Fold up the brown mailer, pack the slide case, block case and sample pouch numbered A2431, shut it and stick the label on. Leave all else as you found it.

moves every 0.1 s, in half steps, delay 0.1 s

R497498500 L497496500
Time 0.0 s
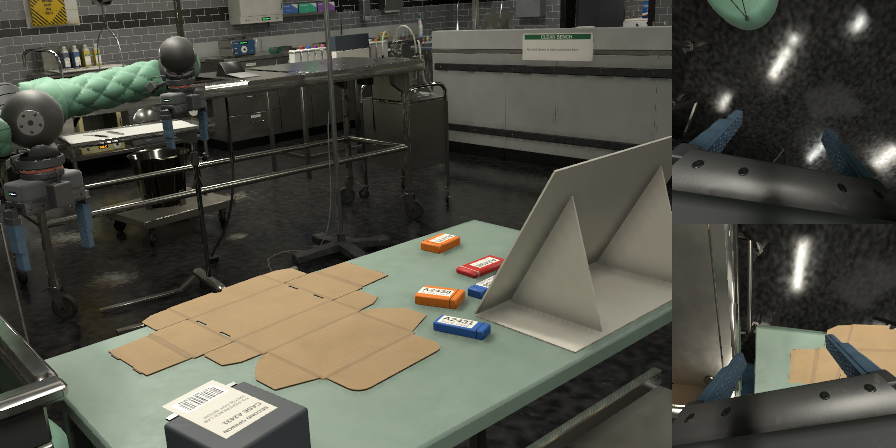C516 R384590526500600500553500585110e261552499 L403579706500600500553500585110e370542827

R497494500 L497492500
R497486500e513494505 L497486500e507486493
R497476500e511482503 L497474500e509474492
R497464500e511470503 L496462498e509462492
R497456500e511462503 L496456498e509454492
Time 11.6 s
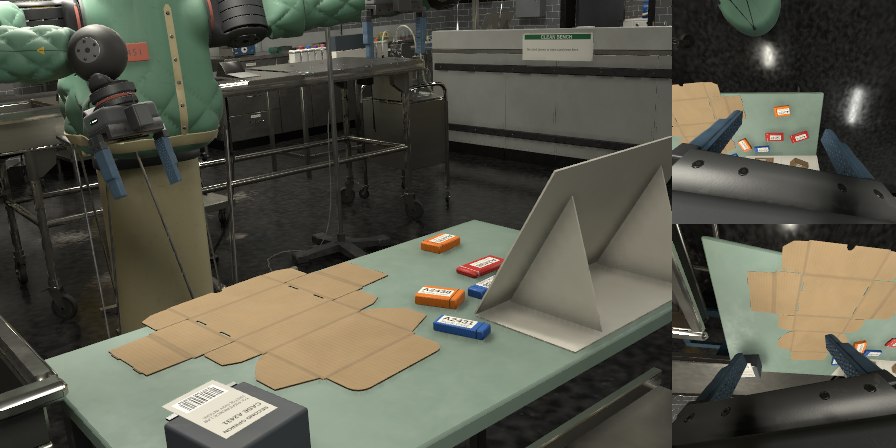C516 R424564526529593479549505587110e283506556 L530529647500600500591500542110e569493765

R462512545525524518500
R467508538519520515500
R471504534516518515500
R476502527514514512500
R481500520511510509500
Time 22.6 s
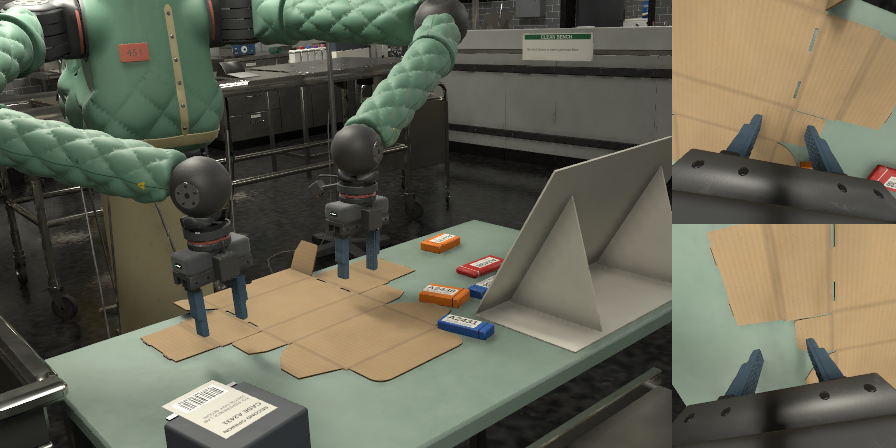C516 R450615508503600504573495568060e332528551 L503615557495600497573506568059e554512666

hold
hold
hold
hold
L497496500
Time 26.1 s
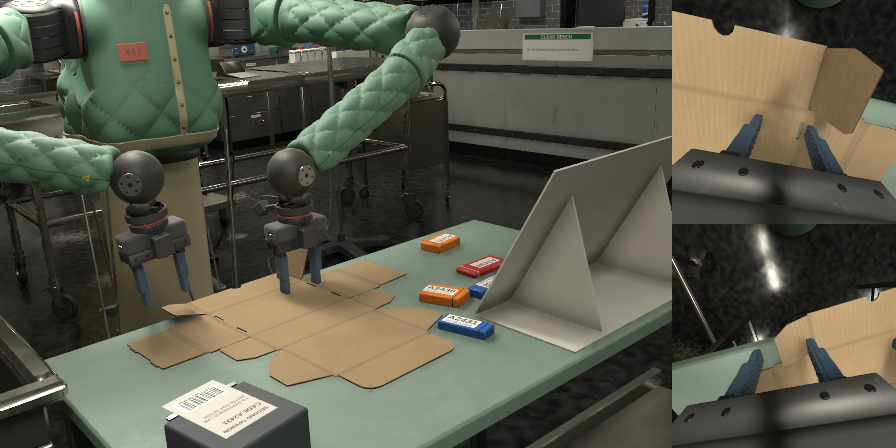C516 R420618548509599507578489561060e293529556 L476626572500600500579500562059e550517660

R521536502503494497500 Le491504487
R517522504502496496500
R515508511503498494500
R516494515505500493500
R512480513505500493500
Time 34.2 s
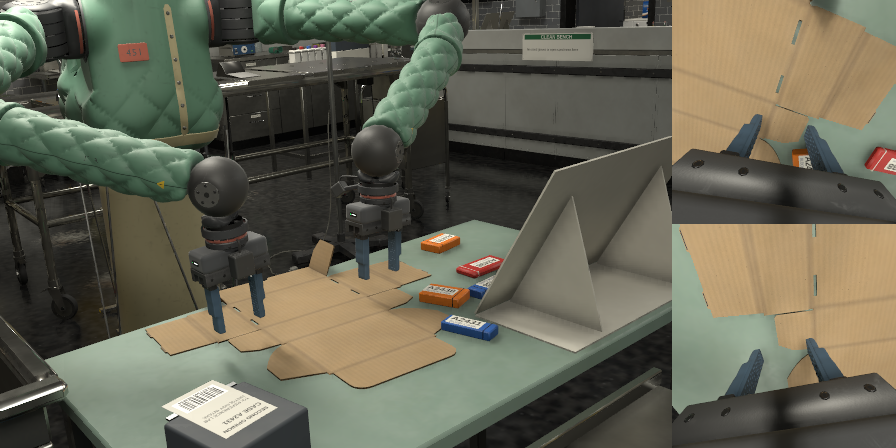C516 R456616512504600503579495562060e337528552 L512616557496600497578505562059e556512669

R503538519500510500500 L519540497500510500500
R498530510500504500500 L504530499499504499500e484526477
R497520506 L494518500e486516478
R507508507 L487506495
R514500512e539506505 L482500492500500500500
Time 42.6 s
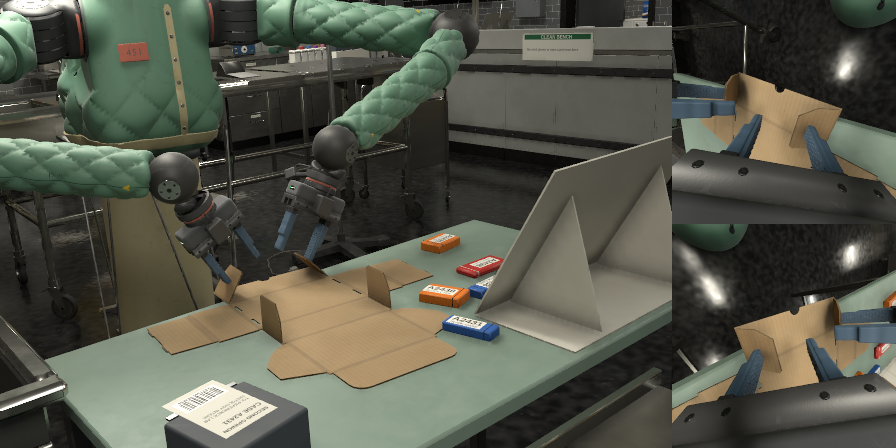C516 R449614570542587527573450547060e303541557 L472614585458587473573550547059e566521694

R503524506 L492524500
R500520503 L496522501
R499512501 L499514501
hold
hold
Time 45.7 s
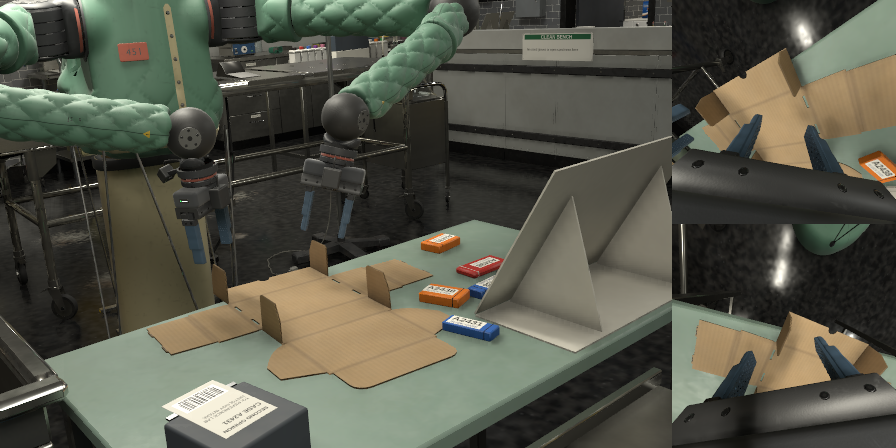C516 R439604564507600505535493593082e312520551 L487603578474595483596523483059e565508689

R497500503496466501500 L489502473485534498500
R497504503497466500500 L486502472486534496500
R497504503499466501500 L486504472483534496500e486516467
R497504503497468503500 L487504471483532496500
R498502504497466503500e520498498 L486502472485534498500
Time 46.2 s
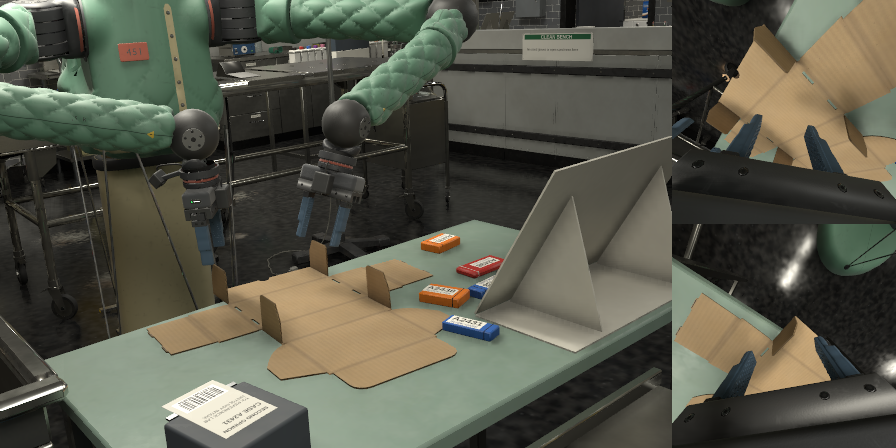C516 R439605564504600504503496600082e314518551 L485604570469593479585517450059e563511685

R498502504497466500500 L486502472485534498500
R497504503497466500500 L486504472483534496500
R497506503497466503500 L484506474485532498500
R497502503497466503500 L486516472485530498500
R497502503499466501500e517498498 L488534475486530496500e480534466
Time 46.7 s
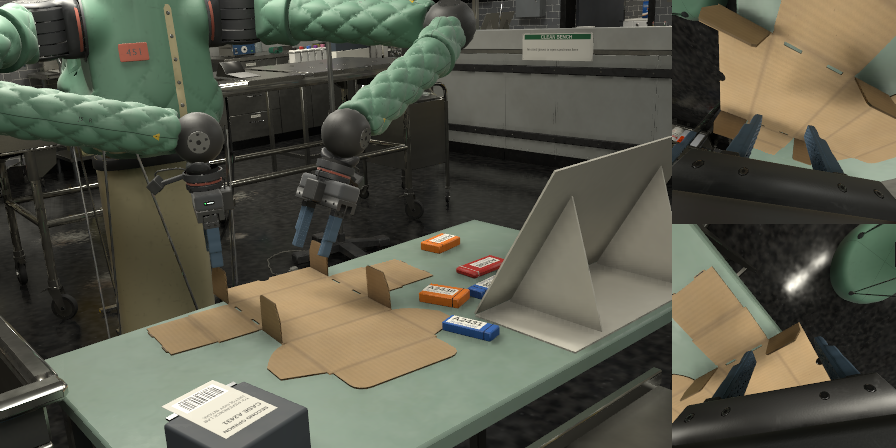C516 R439607565501600502471498596082e317517550 L481606562464590476565506425059e561515680

R497504503499466501500 L494550487493518498500e482538471
R497504503497468500500 L494554497497506500500e484536477
R498502504497482500500 L496534501e488528484
R499498501499494501500 L497510503
hold
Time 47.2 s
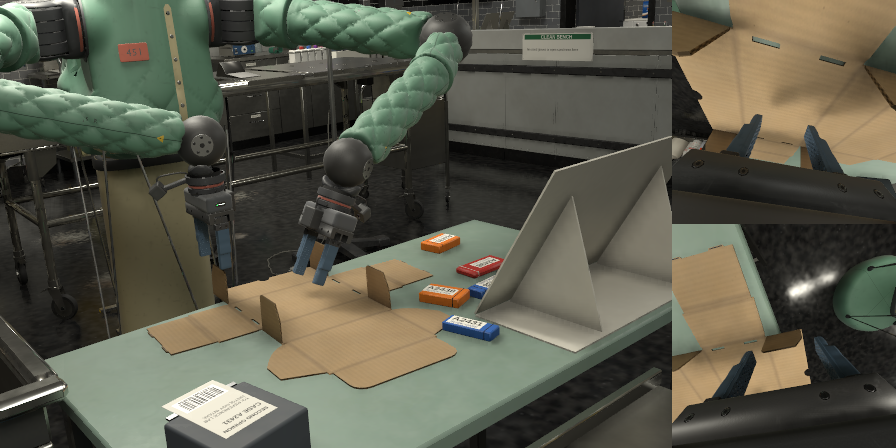C516 R439608565500600500446500584082e318516550 L480618559461589476554500416059e558522676

hold
hold
hold
L497496500
L497494500
hold
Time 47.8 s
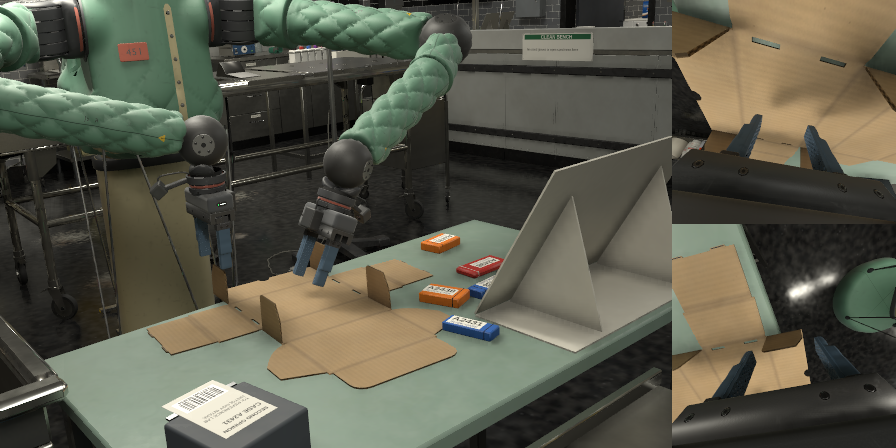C516 R439608565499600500446499584082e319515550 L480618559461589475554500416059e558522676

R497496503 L497496503
hold
hold
R501518504500502497500 L503512503500502500540
R507538507 L507528505500502497540
R505544506 L506530503500502497540
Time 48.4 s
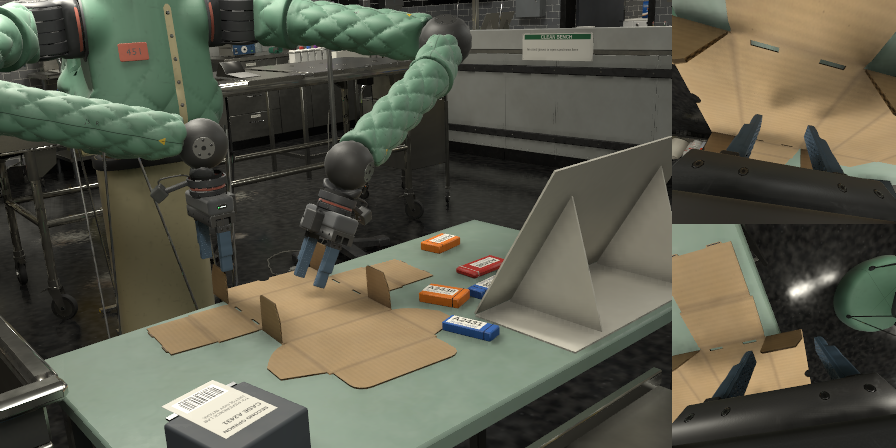C516 R439611566500600500447500585082e319517550 L481620559461589476553500415067e558523676

R503538500 L501520501500502500525
R500528497 L499516501
R502514496 L497514503
R505502490 L497512503
R506496489 L499514501e490512482
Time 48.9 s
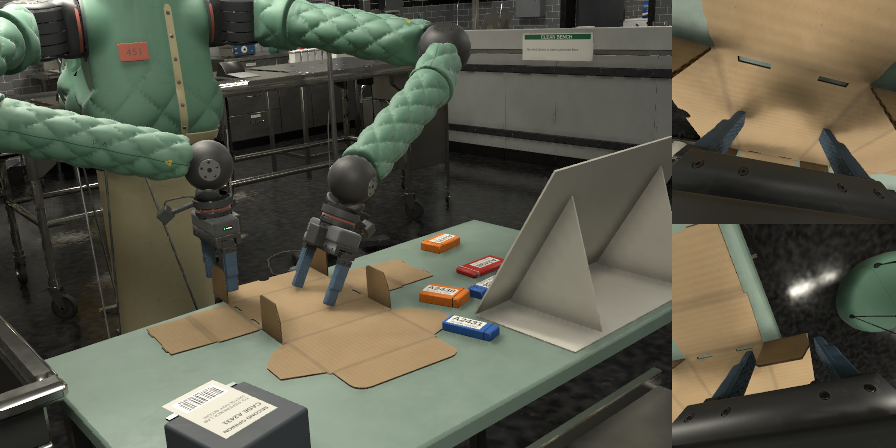C516 R441619565500600500447500585082e321522550 L481625559461589476552500415103e557527676

R505490490e513498499
R503484492e510496499
R505480487e510494499
R508478485
R511474479 L497514503
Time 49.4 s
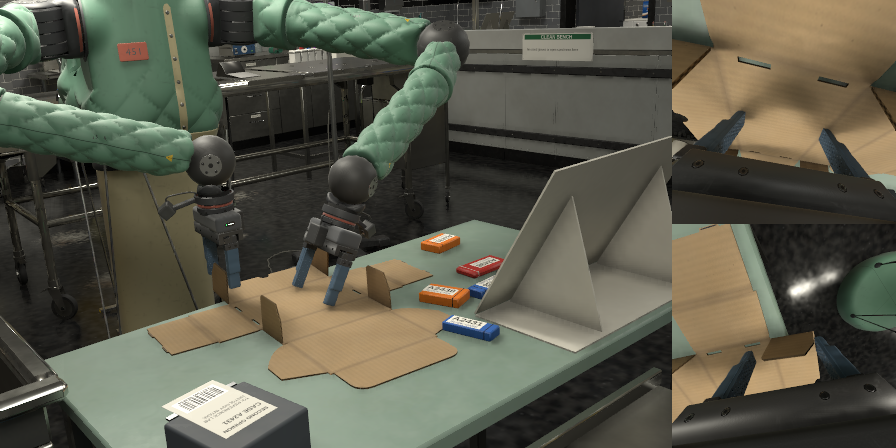C516 R442616562500600501447500585082e323521550 L482625559461589476553500415103e557526676

R515476475
R520474468
R522476461
R525480453
R528486456
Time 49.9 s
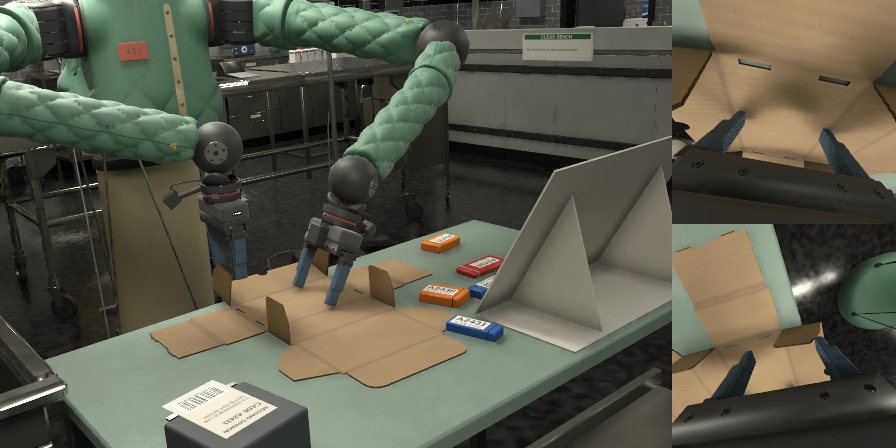C516 R447609555499600502447498585083e326518550 L482625559461589476553500415102e557526675

R507486499e513492499
R486486550494500497500
R489496583492500494500
R504514596489500491500
R521538586488500492500
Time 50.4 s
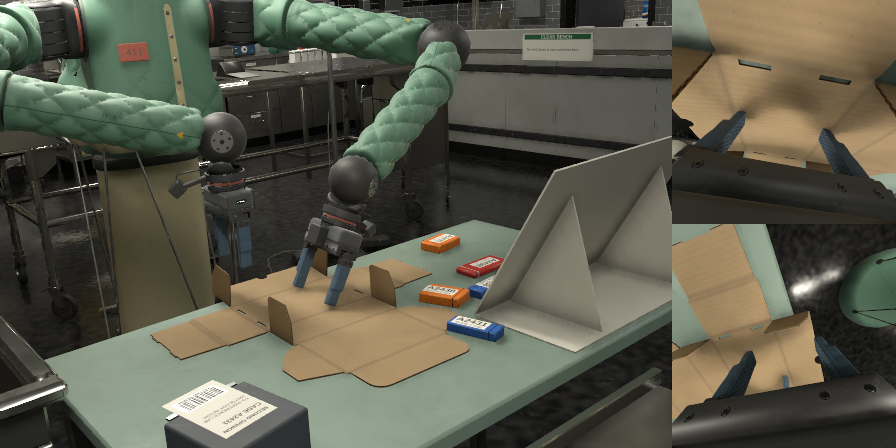C516 R448608564502600498447503585082e327516550 L482625559461589476553500415102e557526676

R533554570488500492500e555538507
R532560544490500492500e551538508
R524556521492500494500
R517532498493500495500
R514504482496500496500
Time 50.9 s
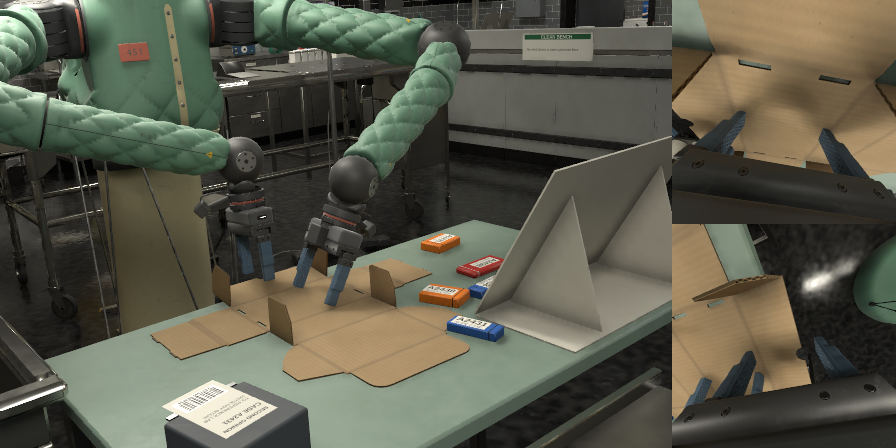C516 R456621576507599489447513584082e337524551 L482625559461589475553500415102e557526675

R511480479497500497500
R509468483497500497500
R511460482499500496500
R512460478503500492500
R514470474512500492500
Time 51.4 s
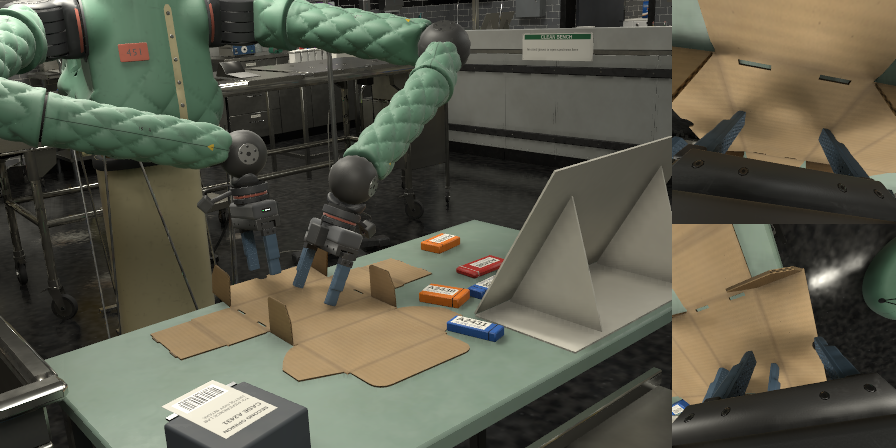C516 R460617572510598486448517584082e337522551 L482625559461589476553500415102e557526675

R513482472516500494500
R509488481512500495500
hold
hold
hold
hold
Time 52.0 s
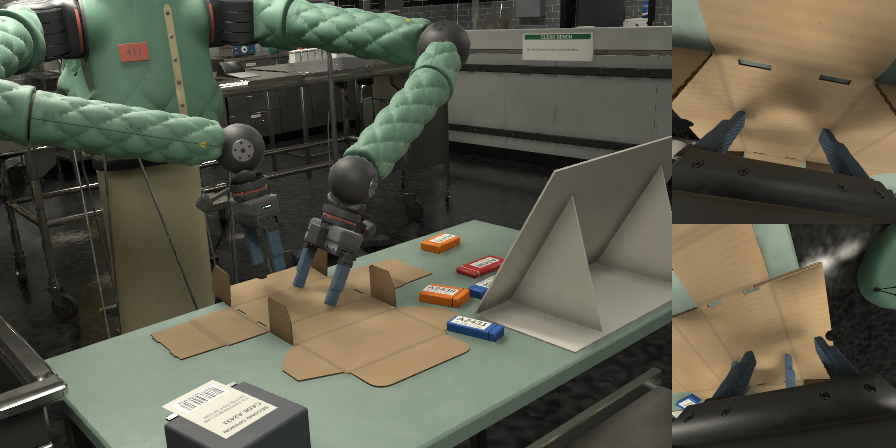C516 R463613566515599495449512585082e334523551 L482625559461589476553500415102e557526676

R485498516489496497500
R473498530476494492500e490490498
R467496535471494489500
R470498533471494489500
R476508524471496489500
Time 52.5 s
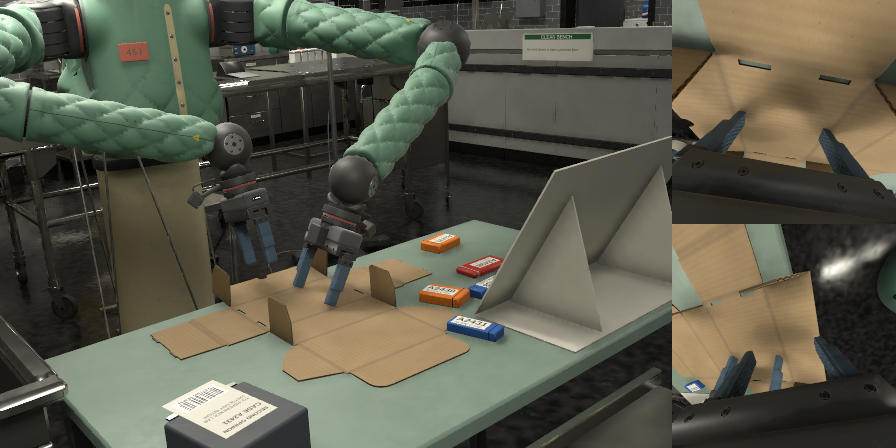C516 R458612572522595479447530579082e331520550 L482625559461589476553500415102e557526676

R484516518472500487500
R488522514474500486500
R494522511472500484500
R495524507471500483500e504540507
R500524500475500482500e504536507
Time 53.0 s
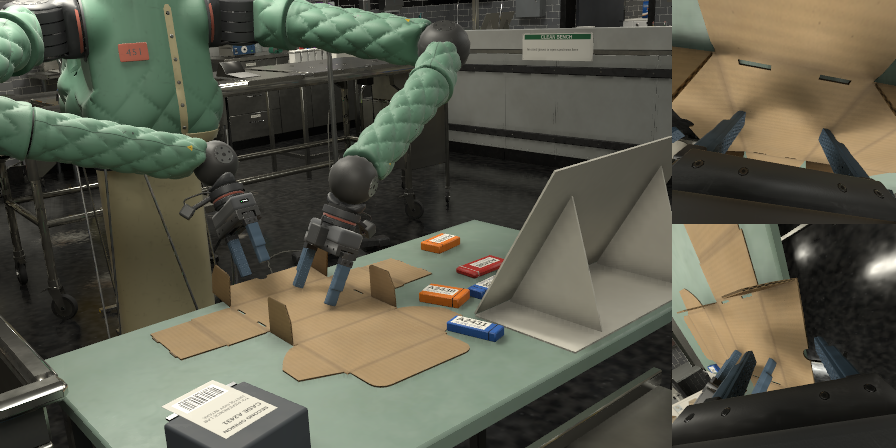C516 R455618576533583455451556567082e329527551 L482625559461589476553500415102e557526675

R509512486486500488500e505524506
R515502478e510506502
R512488481e510492499
R506478489e507490499
R505472490503500503500
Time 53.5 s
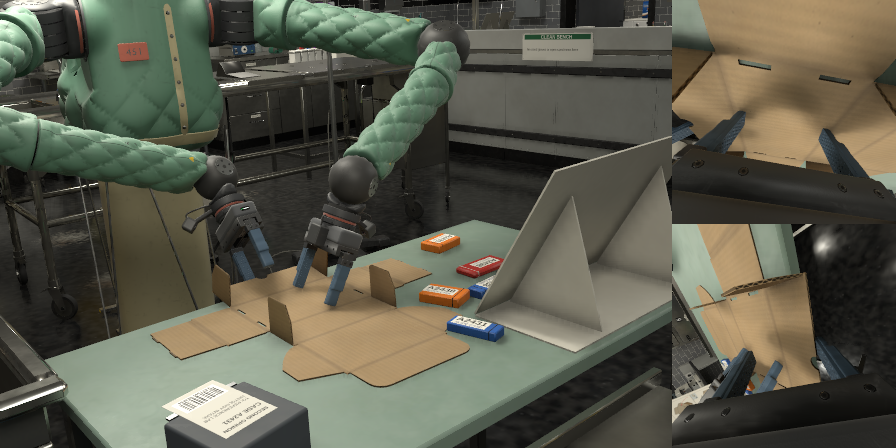C516 R458619572538576448455564562082e330531552 L482625559461589476553500415102e557526675

R505472487507500505500
R509476483515500511500
R512480478522500518500
R515482475527500518500
R514486477530500516500
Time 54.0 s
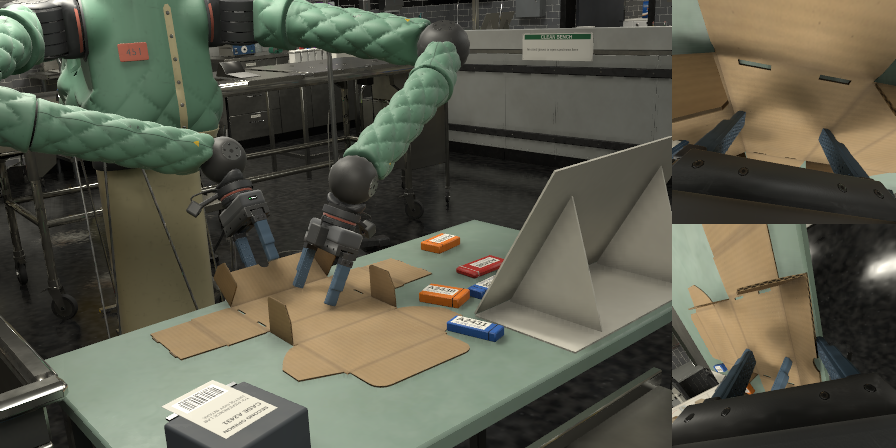C516 R460614569532585457450553569083e332524551 L482625559461589476553500415102e557526675

R512488481535500514500
R509492483535498514500
R506496486535498514500
R506498489533498513500e518506502
R504498496522498507500e515506502
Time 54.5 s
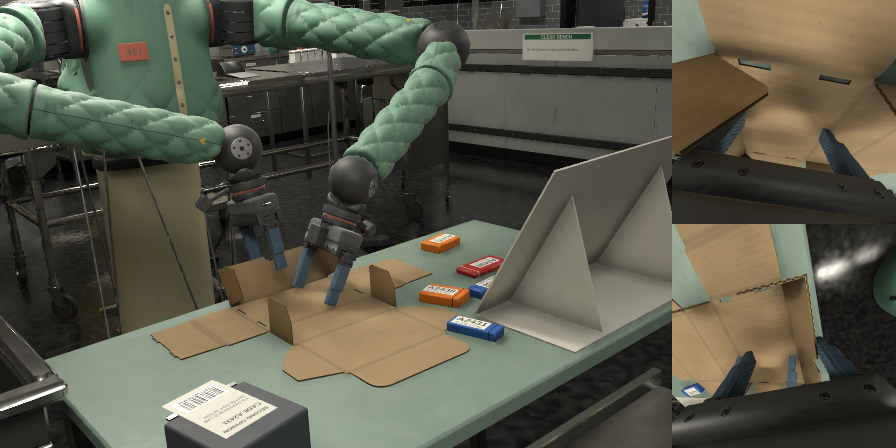C516 R463613564517598489444519581082e335519550 L482625559461589476553500415102e557526675

R501496499
hold
hold
R496508504510498499460
R493522507518498499460
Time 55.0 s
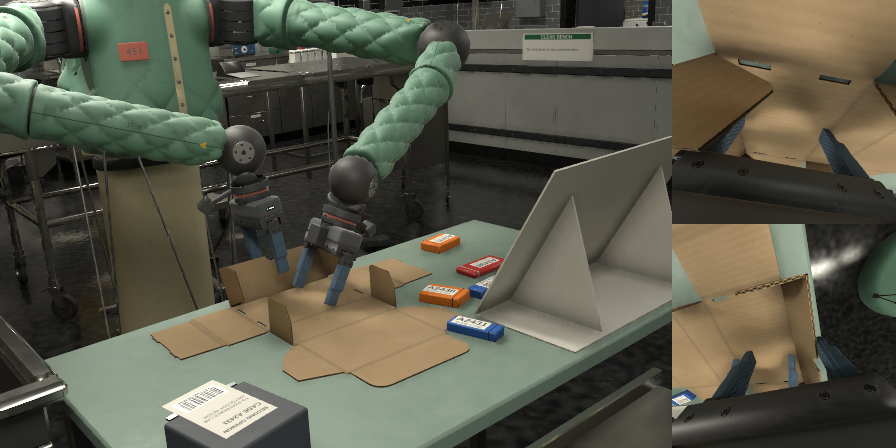C516 R464613564516599497443512581082e336519550 L482625559461589476553500415102e557526675

R491534505520498501460
R493536507515498502460
R496526504510500502460
R499518501503500500460
R499508501500500500473
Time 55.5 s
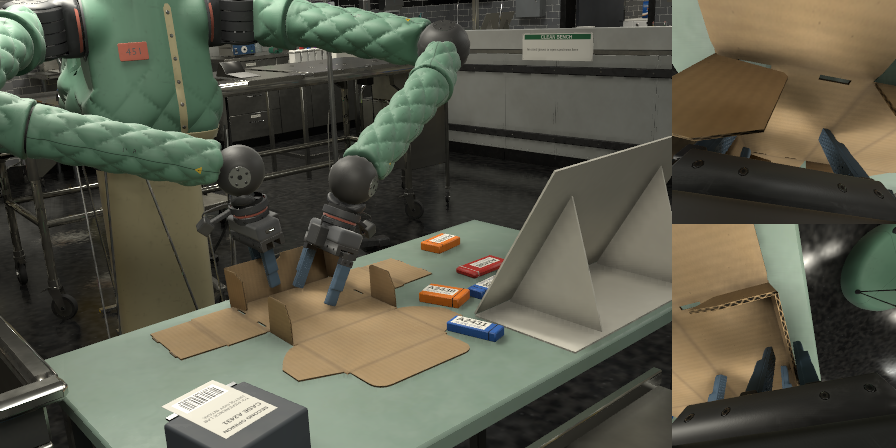C516 R462621565514598510442500581016e334526551 L482625559461589476553500415102e557526675

hold
hold
R499502501 L510488491505494493495
R499504501 L528466477508488488500
R497506500 L541462465512490481500
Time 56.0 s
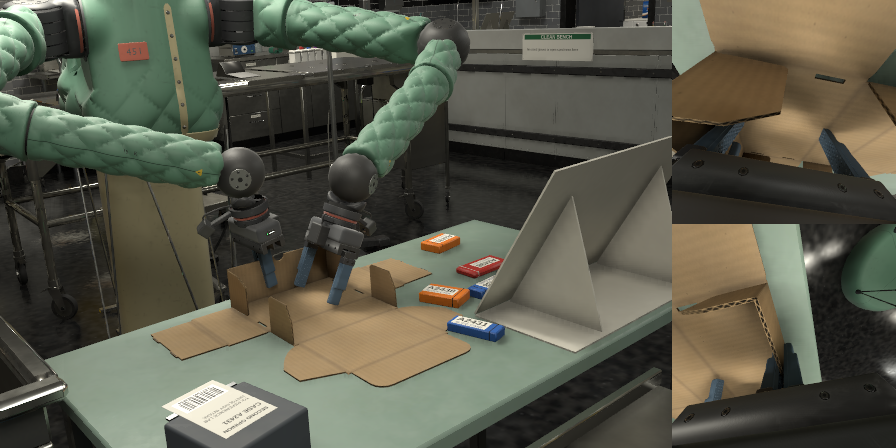C516 R462621565514598510441500581003e334527551 L484624557465590476556500417103e557525675

R497510500 L549474461518496475500
R496512501 L551488461520498471500e461472424
R496514501 L553492463520500471500e457474423
L562494482520500471500e466480442
Re511512503 L570494506520500474500e479482462
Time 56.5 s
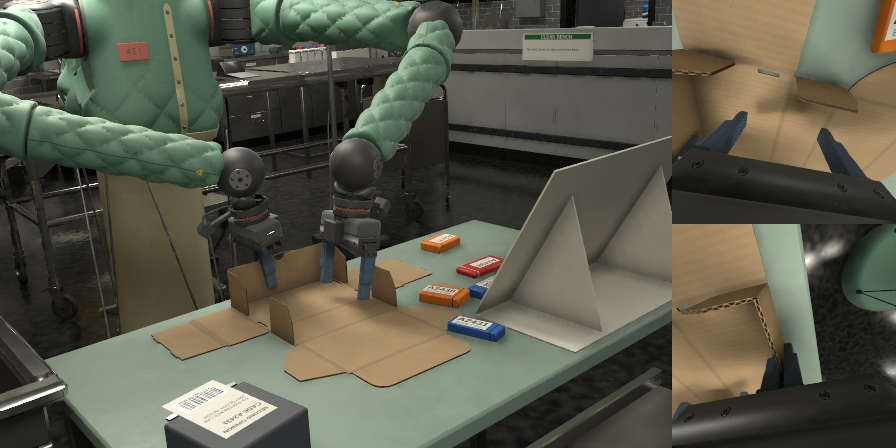C516 R462621565515598510441501581003e335527551 L498619547487599491559500419097e551515662

L564496526515500481500e493486490
L549496534508500488500e501492501
L521496529505500493500
L500494521
L488492514
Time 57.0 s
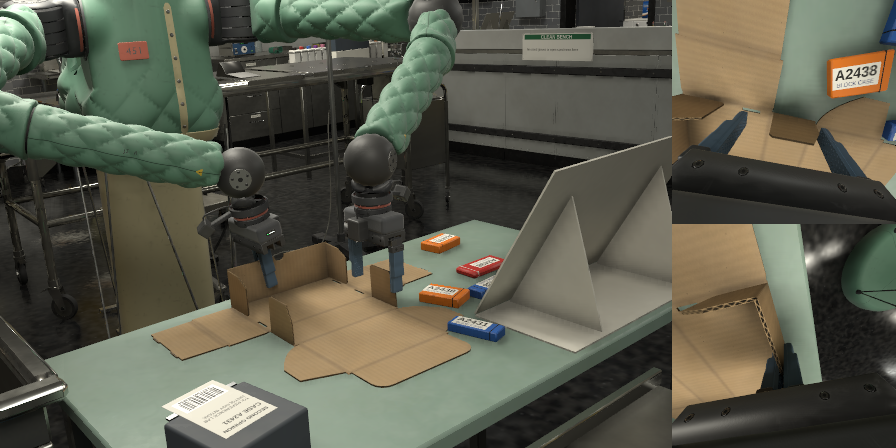C516 R462621565515598510441501581003e335526551 L510619553500600500559500419098e551510661

L488488511
L485482513
L484478518
L479476522
L477476526
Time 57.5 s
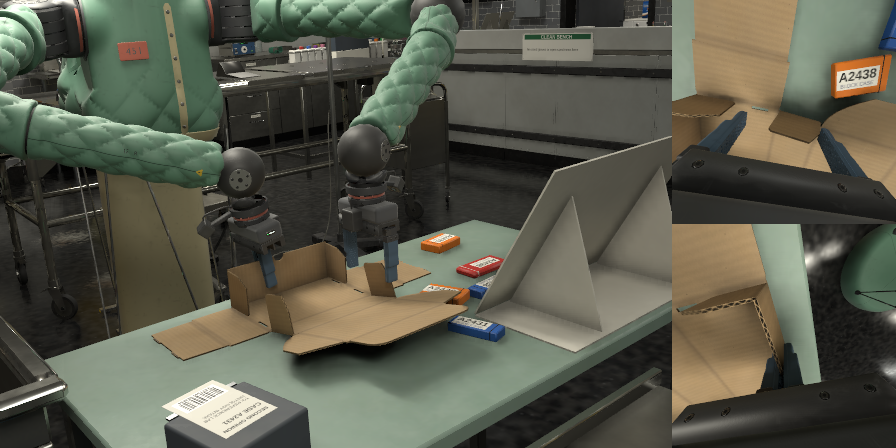C516 R462621565514598510441500581003e335526551 L509615556501600499559499419099e552507663

L473478530
L471480534
L470484535504500504500e501496501
L470486535510500508500
L470490535512500508500
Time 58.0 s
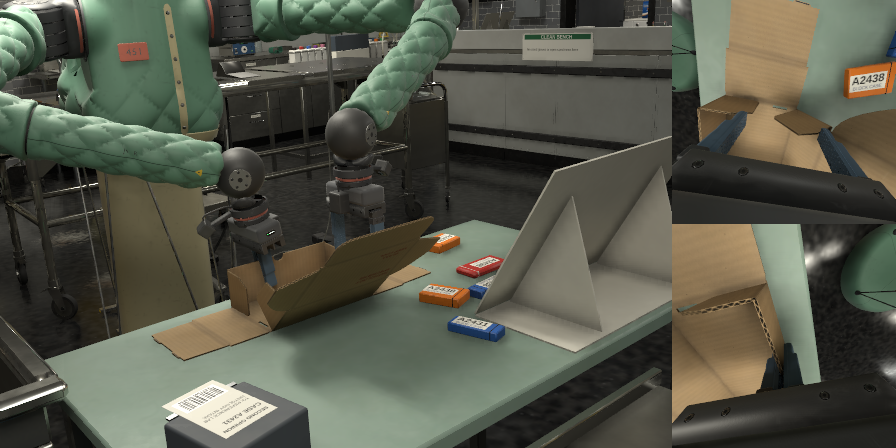C516 R462621565514598510441500580003e335527551 L503609563500600500559500419099e555504667

L471496534511500509500
L470500533510494508500
L470504530510490505500
L473508524507490505500
L478512520503490503500
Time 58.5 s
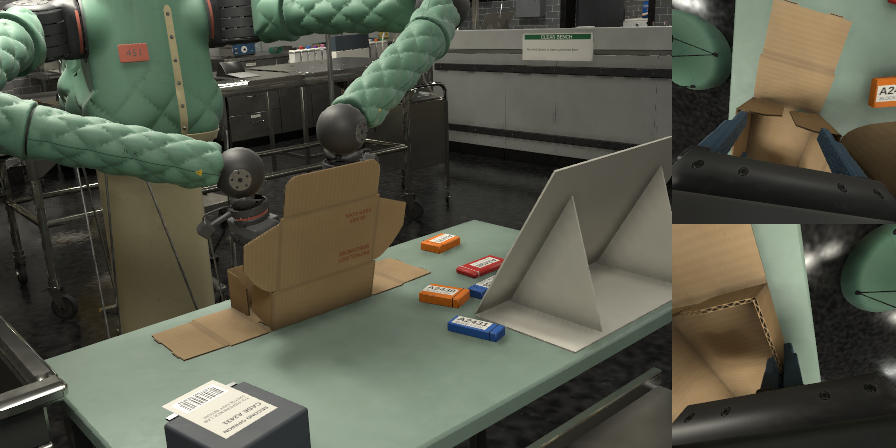C516 R462621565514598510441500580003e335527551 L497607571496600507562508422098e556503669

L484522515497494497500e496508493
L489530512490498492500
L493526507
L494524505
R500514500
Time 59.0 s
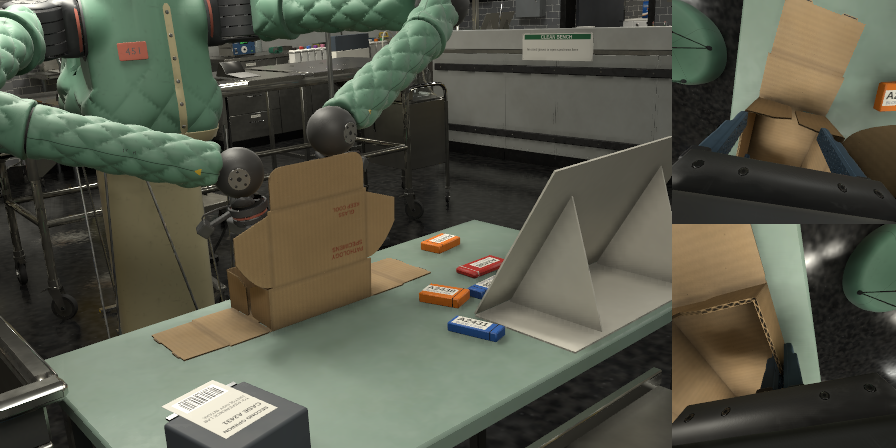C516 R462621566515598509441502581003e335527551 L494609573498600502565502424096e557503670

L496524504500500500500
hold
hold
R500514500501502501522
hold
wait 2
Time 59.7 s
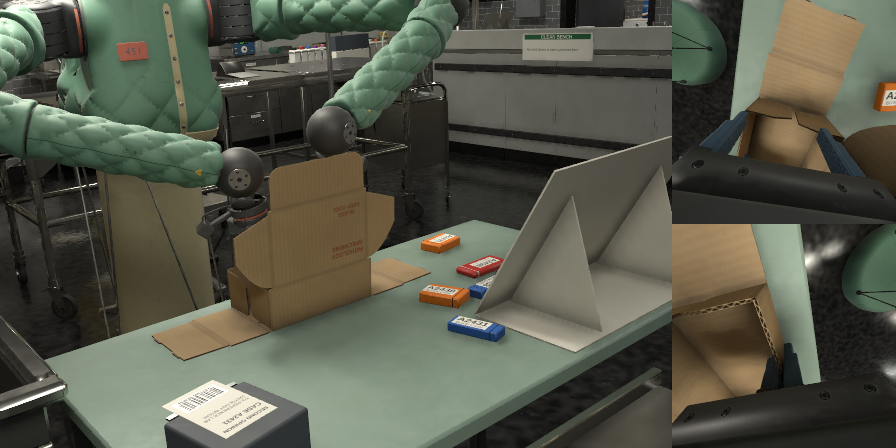C516 R462621566515598510441501580003e335527551 L494609573499600502565502424096e556503670

R497490500
R490454498
R485420492
R478402482500506500500e474454492
R473412473501514501500e472456493
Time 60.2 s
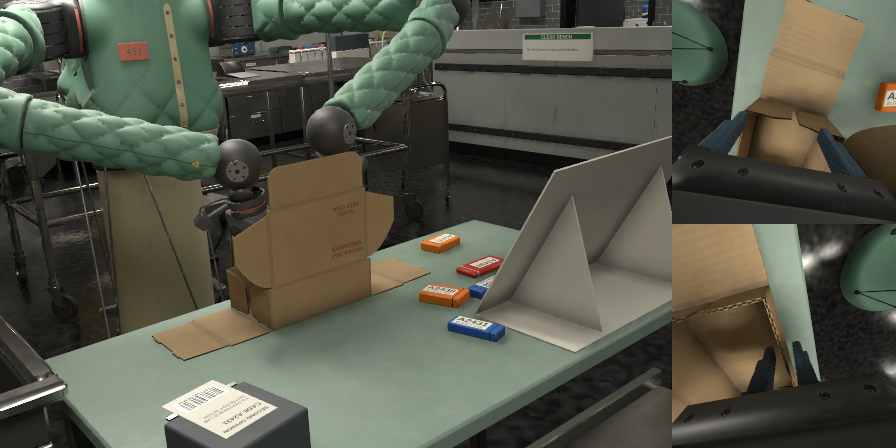C516 R461615564514598510441500581025e332524551 L494609574499600502565503424097e557503670

R469444460503526503500e472470496
R468476450501534504500
R466494447501538504500
R466496447501538504500
R467496449500538506500
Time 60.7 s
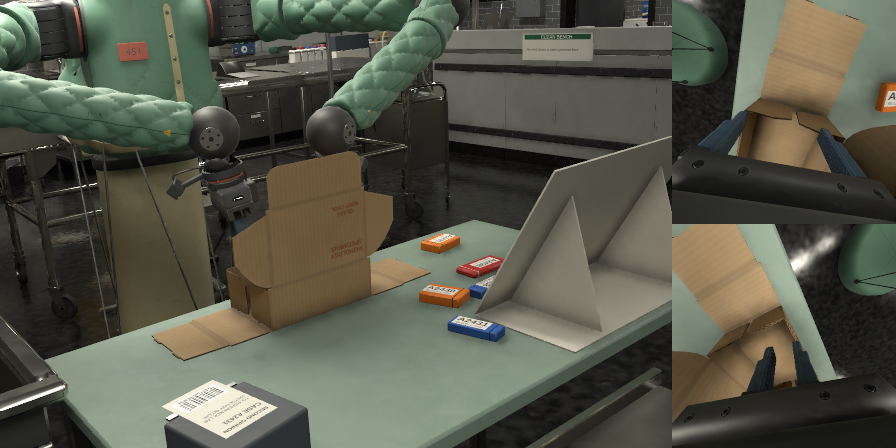C516 R453602553514599507464498593025e323515550 L494609574498600503565503424097e557503670

R467494449500538506500
R467494449501538504500e489494499
R468496450501538504500
R470496452500538506500
R467500454500538506500
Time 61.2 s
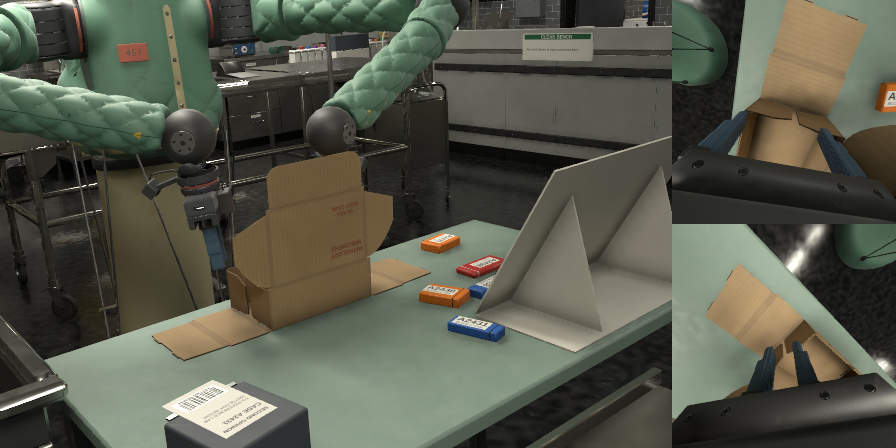C516 R444601540511599504499496600025e317513550 L494609574498600503565503424097e557503670

R465502459501538504500
R466504463501538504500
R468504464500538506500e496504501
R469504466500538506500e496502501
R468504467501538504500e493502501
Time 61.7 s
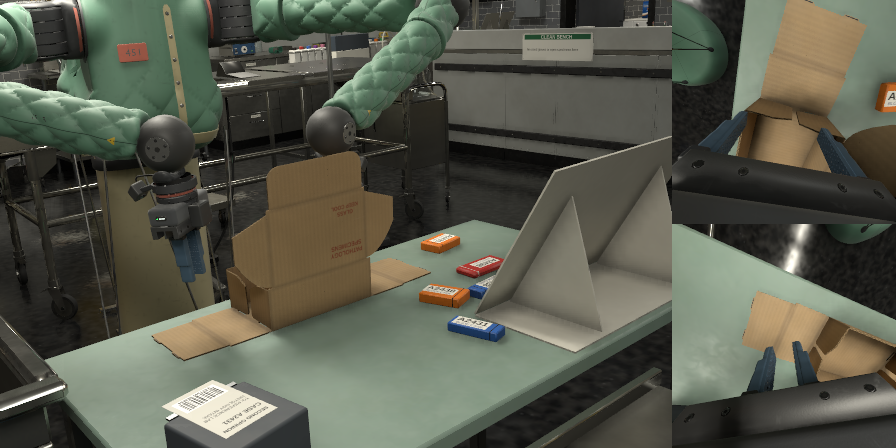C516 R436602528507600501534496594025e312513550 L494609574499600503565503424097e557503670

R468506467501540504500e493504501 L499524501
R469504466500538506500
R468506467500538506500
R469508469501538504500
R470512467501536504500
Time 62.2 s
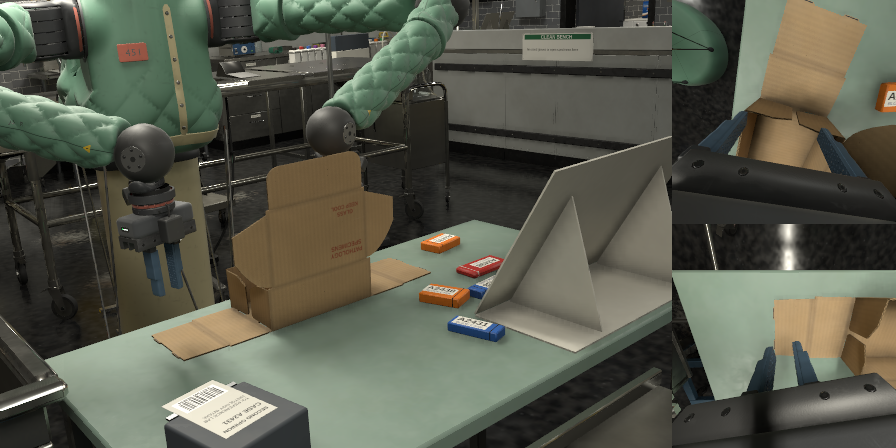C516 R427604519503600500566498575025e308513551 L494609574499600503565503424097e557503670

R479532476500526503500e511520501
R488548489499514501500e518524499
R496534498
R499510501
hold
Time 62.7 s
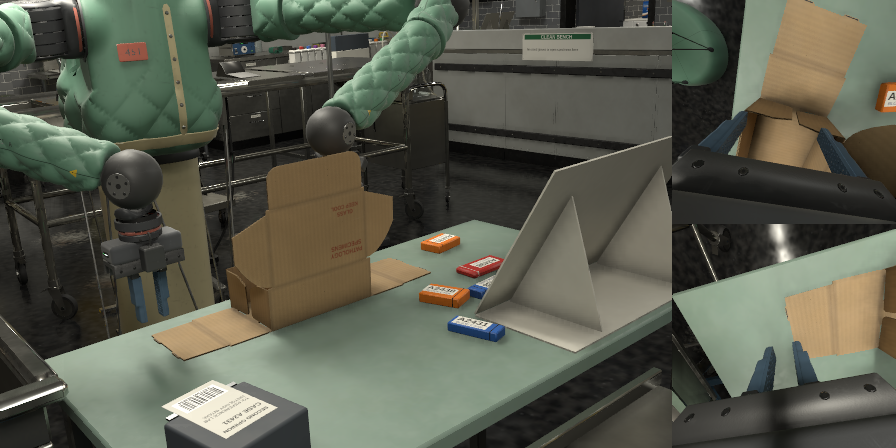C516 R422612514501600500580499560025e307516551 L494609574499600503565503424097e557503670

hold
hold
hold
R501500501
hold
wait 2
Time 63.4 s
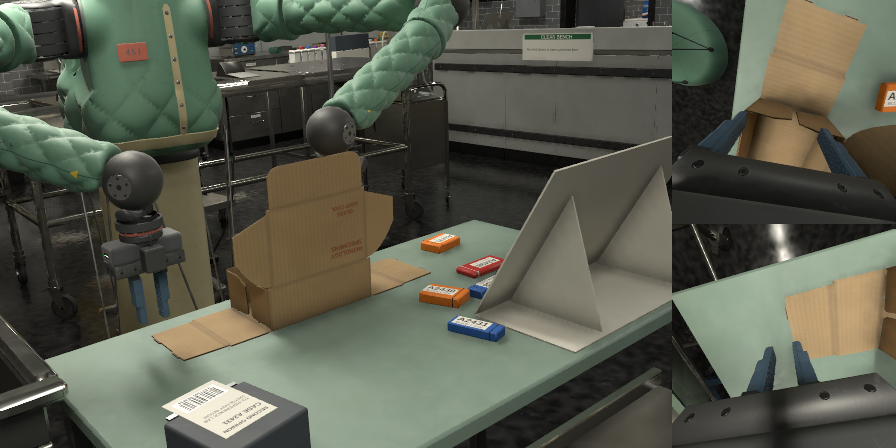C516 R422613514501600500580499561025e308516551 L494609574499600503565503424097e557503670

R497528503501500501475
R497556503500502503500
R498562504
R501544501
R500530503
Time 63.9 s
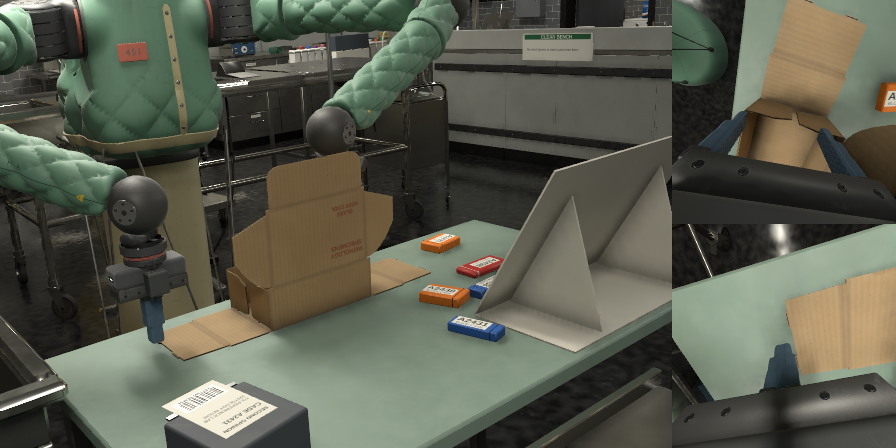C516 R422622514499600500580500560000e310522551 L494609574499600503565503424097e557503670

R500518503e517514501
R507508507e523504498
R514500512e526508498
R514500512e521512500
R510498508
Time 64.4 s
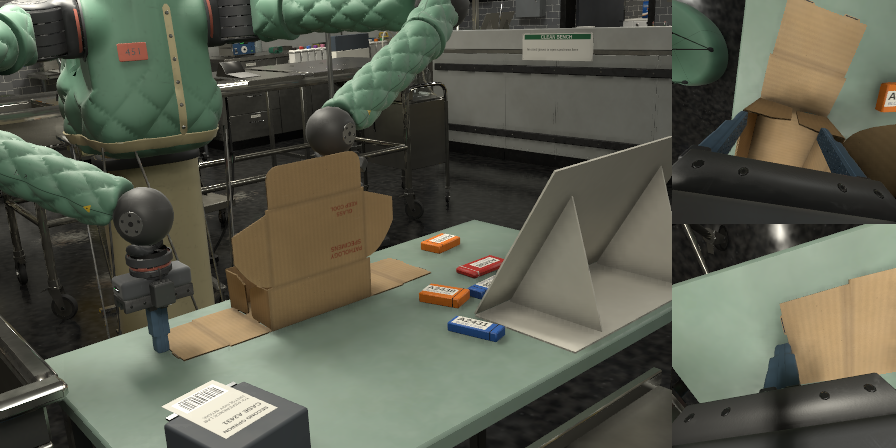C516 R423627515499600500580501560000e312523551 L494609574499600502565503424097e557503670

R508494509503500497500
R508488509505500493500
R508486509506498492500
R508484509508498490500
R510482508511500488500
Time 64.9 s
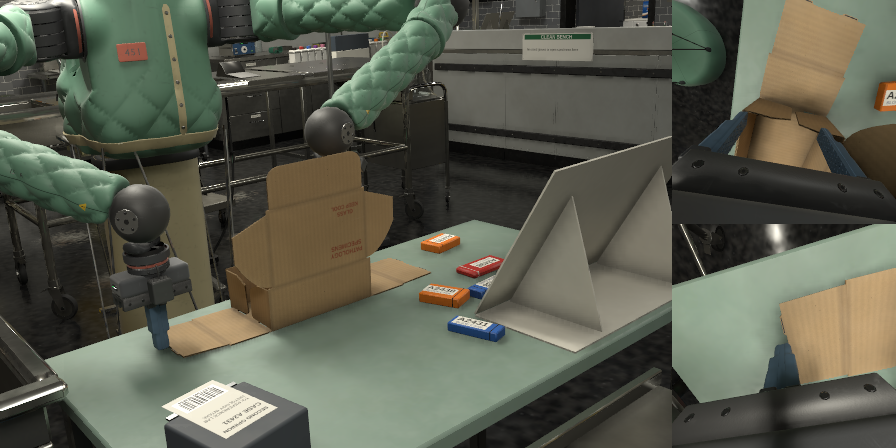C516 R423625516502600502580497560000e310523552 L494609574500600502565502424097e557503670

R510482508511500485500
R511480512515500481500
R514476512520500474500
R516470515524500470500
R518468516524500470500e477528510
